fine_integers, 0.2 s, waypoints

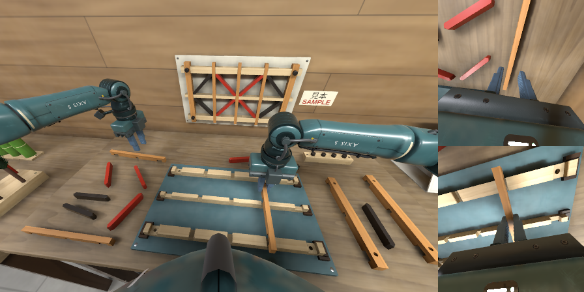R 373 -137 60, 0 0 -100, -10 -99 0, 11. L 556 309 79, -1 -1 -100, 98 -19 0, 32. Base. Head 0 40. Camera 114 0 441, 77 0 -64, 0 -100 0
37295,-13700,6019,31365,-1626,52,1134,55591,30877,7856,24192,20025,-120,3175,0,0,0,-17,6983

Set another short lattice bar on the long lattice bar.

37295,-13699,5919,31363,-1623,51,43,55591,30878,7656,24190,20030,-137,3175,4,0,0,-39,6972
